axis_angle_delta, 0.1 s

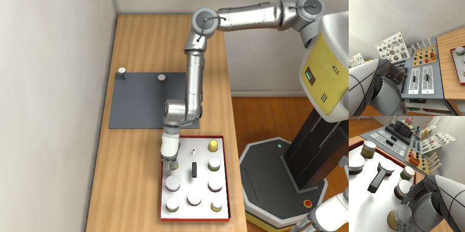R 680 40 79, 0 0 -100, 43 90 0, 32, tips 14 24 134, 26 73 136, 7 73 135, -11 47 60. L 384 449 362, 0 0 -100, -95 -30 0, 104, tips 9 10 133, 25 -112 135, 6 -113 135, -11 -113 131. Base. Camera 809 595 1268, -13 -54 -83, -97 24 0

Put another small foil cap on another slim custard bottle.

right position: 0.0 -0.1 0.0; rotation: -0.79 0.61 -0.12 0.1; gripper: 3.4; thumb: 0.0 -0.1 0.0; index: 0.0 0.1 0.0; middle: 0.0 0.1 0.0; ring: 0.0 -0.1 0.0
left position: 0.0 0.0 0.0
base: 0.0 0.0 0.0
